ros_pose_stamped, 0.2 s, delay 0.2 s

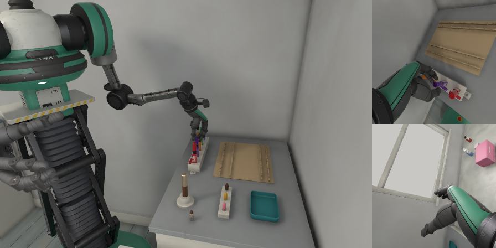R 535 -148 435, 59 79 17, 79 -53 -31, 96, tips 15 -12 123, 21 106 124, 4 106 125, -13 107 122, -28 104 102. L 309 447 122, -1 -27 -96, -3 -96 27, 20, tips 15 -30 124, 23 -65 125, 6 -65 125, -10 -40 66, -21 -39 59. Base. Camera 931 -231 610, -65 64 -42, 71 70 -4
right_pose: {position: {x: 0.5353, y: -0.1483, z: 0.4350}, orientation: {x: -0.613, y: -0.194, z: -0.622, w: 0.446}}
right_gripper: {position: 0.0960}
right_thumb: {thumb_x: 0.0150, thumb_y: -0.0120, thumb_z: 0.1231}
right_index: {index_x: 0.0211, index_y: 0.1056, index_z: 0.1242}
right_middle: {middle_x: 0.0040, middle_y: 0.1062, middle_z: 0.1253}
right_ring: {ring_x: -0.0125, ring_y: 0.1067, ring_z: 0.1216}
right_little: {little_x: -0.0281, little_y: 0.1044, little_z: 0.1022}
left_pose: {position: {x: 0.3092, y: 0.4472, z: 0.1221}, orientation: {x: 0.990, y: -0.015, z: -0.003, w: 0.138}}
left_gripper: {position: 0.0202}
left_thumb: {thumb_x: 0.0152, thumb_y: -0.0296, thumb_z: 0.1245}
left_index: {index_x: 0.0235, index_y: -0.0647, index_z: 0.1255}
left_middle: {middle_x: 0.0058, middle_y: -0.0650, middle_z: 0.1254}
left_ring: {ring_x: -0.0102, ring_y: -0.0402, ring_z: 0.0656}
left_little: {little_x: -0.0211, little_y: -0.0387, little_z: 0.0592}
base: {forward: 0.0000, left: 0.0000, turn_left: 0.000}

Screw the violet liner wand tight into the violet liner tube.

right_pose: {position: {x: 0.5350, y: -0.1485, z: 0.4351}, orientation: {x: -0.613, y: -0.194, z: -0.623, w: 0.446}}
left_pose: {position: {x: 0.3095, y: 0.4467, z: 0.1201}, orientation: {x: 0.990, y: -0.025, z: -0.005, w: 0.138}}
left_thumb: {thumb_x: 0.0152, thumb_y: -0.0316, thumb_z: 0.1245}
left_index: {index_x: 0.0235, index_y: -0.0631, index_z: 0.1252}
left_middle: {middle_x: 0.0058, middle_y: -0.0627, middle_z: 0.1255}
left_ring: {ring_x: -0.0098, ring_y: -0.0400, ring_z: 0.0650}
left_little: {little_x: -0.0213, little_y: -0.0391, little_z: 0.0583}
base: {forward: 0.0001, left: 0.0000, turn_left: 0.000}
